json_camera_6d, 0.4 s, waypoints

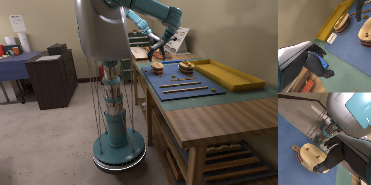R 130 -240 1219, 5 91 42, -99 10 -11, 84, tips 15 -3 125, 21 97 126, 4 96 125. L 137 -363 1422, 5 91 42, -98 -3 18, 63, tips 15 -7 124, 22 -86 126, 4 -85 126. Base. Camera 1266, -5 -91 -41
{"right": {"position": [0.130, -0.240, 1.219], "rotation": [0.146, 0.407, -0.902, -0.988, 0.102, -0.114], "gripper": 0.084, "thumb": [0.015, -0.003, 0.125], "index": [0.021, 0.097, 0.126], "middle": [0.004, 0.096, 0.125]}, "left": {"position": [0.137, -0.363, 1.422], "rotation": [-0.176, 0.417, -0.891, -0.983, -0.028, 0.181], "gripper": 0.063, "thumb": [0.015, -0.007, 0.124], "index": [0.022, -0.086, 0.126], "middle": [0.004, -0.085, 0.126]}, "base": [0.000, 0.000, 0.000]}

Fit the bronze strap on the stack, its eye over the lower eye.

{"right": {"position": [0.130, -0.245, 1.217], "rotation": [0.146, 0.404, -0.903, -0.988, 0.100, -0.115], "gripper": 0.085, "thumb": [0.015, -0.002, 0.125], "index": [0.021, 0.097, 0.126], "middle": [0.004, 0.097, 0.125]}, "left": {"position": [0.137, -0.363, 1.422], "rotation": [-0.176, 0.418, -0.891, -0.983, -0.028, 0.181], "gripper": 0.064, "thumb": [0.015, -0.007, 0.124], "index": [0.022, -0.086, 0.126], "middle": [0.004, -0.086, 0.126]}, "base": [0.000, 0.000, 0.000]}
